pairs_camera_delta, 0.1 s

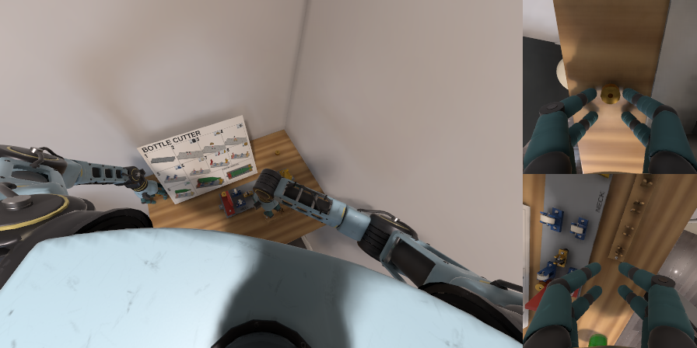R 18 126 688, 0 44 90, 68 66 -32, 22, tips 19 -19 131, 19 19 131, -19 19 131, -19 -19 131. L -486 106 824, 0 45 89, 92 -36 18, 34, tips 19 25 131, 19 -25 131, -19 -25 131, -19 25 131. Base. Camera 803, 0 -45 -89

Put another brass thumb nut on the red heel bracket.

R: position x=+0 y=+0 z=+0 rotation rx=+0.0 ry=-0.1 rz=+0.0 index index_x=+0 index_y=+0 index_z=+0 middle middle_x=+0 middle_y=+0 middle_z=+0 ring ring_x=+0 ring_y=+0 ring_z=+0 | L: position x=+0 y=+0 z=+0 grip=-8 thumb thumb_x=+0 thumb_y=-5 thumb_z=+0 index index_x=+0 index_y=+5 index_z=+0 middle middle_x=+0 middle_y=+4 middle_z=+0 ring ring_x=+0 ring_y=-5 ring_z=+0 | base forward=+0 left=+0 turn_left=+0.0
